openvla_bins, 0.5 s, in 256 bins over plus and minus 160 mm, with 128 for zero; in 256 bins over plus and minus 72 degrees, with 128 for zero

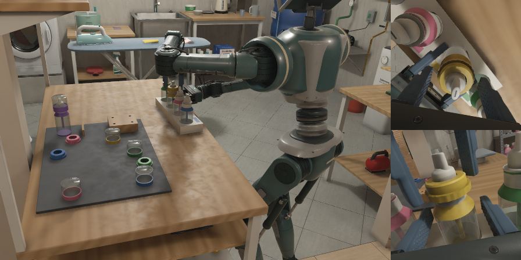R -102 -145 1560, -93 20 -31, -37 -41 83, 70. L -98 -191 1539, -4 89 44, -86 -26 44, 68. Base. Camera 639, 3 -90 -44

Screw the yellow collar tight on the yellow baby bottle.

128 128 128 128 128 128 103 128 128 128 128 124 126 157 128 128 128
